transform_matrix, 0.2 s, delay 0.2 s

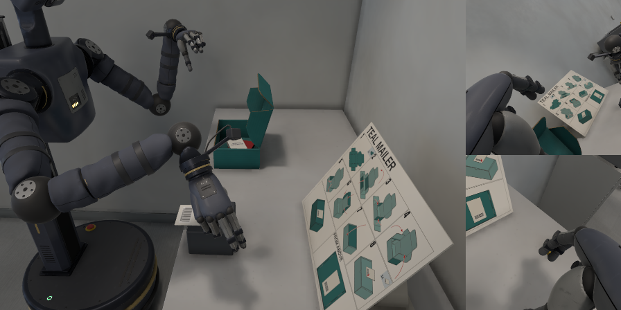R 635 -457 872, 29 5 -96, 32 -95 5, 73, tips 15 3 125, 24 91 126, 7 91 125, -10 40 66, -22 39 59. L 481 152 1079, 37 -60 -71, -37 60 -71, 96, tips 15 10 123, 23 -104 125, 6 -104 126, -10 -40 66, -21 -40 59. Base. Camera 664 -998 1380, -4 86 -51, 100 4 -1
right matrix: 0.904 0.317 0.286 0.635 0.317 -0.947 0.047 -0.457 0.286 0.048 -0.957 0.872; gripper: 0.073; thumb: 0.015 0.003 0.125; index: 0.024 0.091 0.126; middle: 0.007 0.091 0.125; ring: -0.010 0.040 0.066; little: -0.022 0.039 0.059
left matrix: -0.849 -0.374 0.373 0.481 -0.529 0.602 -0.598 0.152 -0.001 -0.705 -0.709 1.079; gripper: 0.096; thumb: 0.015 0.010 0.123; index: 0.023 -0.104 0.125; middle: 0.006 -0.104 0.126; ring: -0.010 -0.040 0.066; little: -0.021 -0.040 0.059
base: 0.000 0.000 0.000

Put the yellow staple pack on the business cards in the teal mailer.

right matrix: 0.943 0.021 0.331 0.662 0.023 -1.000 -0.003 -0.576 0.331 0.010 -0.943 0.865; thumb: 0.015 0.002 0.125; middle: 0.006 0.091 0.125; little: -0.021 0.039 0.059
left matrix: -0.849 -0.374 0.373 0.481 -0.528 0.602 -0.599 0.152 -0.001 -0.706 -0.709 1.079
